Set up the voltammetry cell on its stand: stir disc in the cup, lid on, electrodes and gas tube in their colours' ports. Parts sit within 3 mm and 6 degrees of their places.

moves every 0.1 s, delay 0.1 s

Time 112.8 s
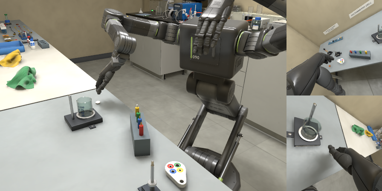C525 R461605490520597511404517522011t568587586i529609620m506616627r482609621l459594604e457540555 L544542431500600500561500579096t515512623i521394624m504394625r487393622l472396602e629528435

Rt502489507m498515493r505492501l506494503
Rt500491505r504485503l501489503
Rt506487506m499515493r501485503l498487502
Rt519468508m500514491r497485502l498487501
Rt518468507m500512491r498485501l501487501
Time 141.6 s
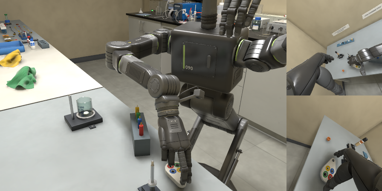C525 R520615380500600500523500403096t515487623i524605625m506607625r490540566l479539560e472560470 L550522393500600500561500579096t515512623i521394624m504394625r487393622l472396602e627521403

R500511502
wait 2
R500499501
hold
Rt500509502i500495501m500495500
Ri500495501
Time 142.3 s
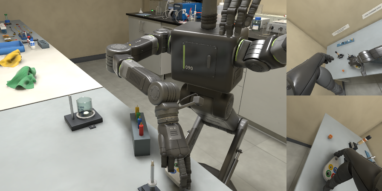C525 R520619380500600500523500403096t515487623i524605625m506607625r490540566l479539560e472563470 L550522393500600500561500579096t515512623i521394624m504394625r487393622l472396602e627520403

Ri500497500m500495500
Rt500499500i500505498m500495500
Rm500495500
Rt500503502i500505499m500498501
Rt500514503i500499500m500496500r500500498l500500498
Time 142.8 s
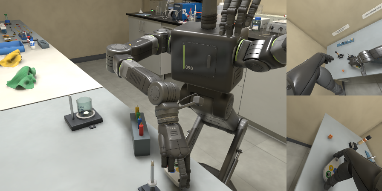C525 R520619380500600500523500403092t515492624i523598627m506600625r490540566l479539560e472563470 L550522393500600500561500579096t515512623i521394624m504394625r487393622l472396602e627521403

Rt500522504i500494502m500492501r500500497
Rm500489501l501500497
Ri500495501m500485500r500500497
Rt499515501r500500497l501501498
Rl501500498
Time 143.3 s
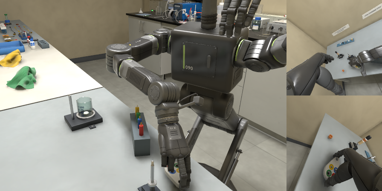C525 R520619380500600500523500403085t516499626i524596627m506602625r490540563l479539557e472563470 L550522393500600500561500579096t515512623i521394624m504394625r487393622l472396602e627520403

Rr500500497l500500498
R499496502
R499486502500501500500r500501497l500500498
R498472502500504500500
R495459506500509500500r500501498l500501498
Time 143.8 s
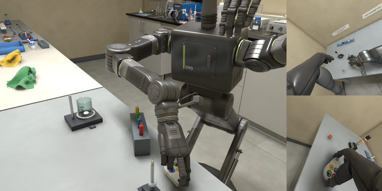C525 R520617380500600500522500403084t516499626i524595627m506601625r490540559l479540554e472562470 L550522393500600500561500579096t515512623i521394624m504394625r487393622l472396602e627521403

R490452511500514500500
R481454519500516500500
R474460525500517500500t498515501r500501499l500501499
R468470530500517500500
R465478533500517500500
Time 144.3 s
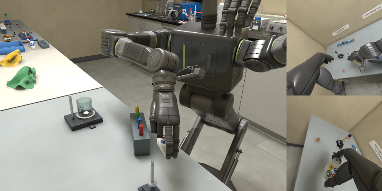C525 R511595388500600500496500400084t515498626i524595627m506601625r490542556l478541551e463546478 L550522393500600500561500579096t515512623i521394624m504394625r487393622l472396602e627520403

R462487536500515500500t499516501m501484500r500501499
R461492536501514500500
R460494537501513500500
R460494537501513500500e478491536
R461495537500513500500
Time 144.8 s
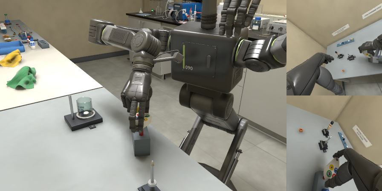C525 R493590404500600500472500404084t515498625i524594627m506601625r490543556l478541551e452542492 L550522393500600500561500579096t515512623i521394624m504394625r487393622l472396602e627521403

R461495537500513500500
R461494537501513500500
R460494537501513500500
R461495536501513500500t501516501i498497500
R460495537500514500500
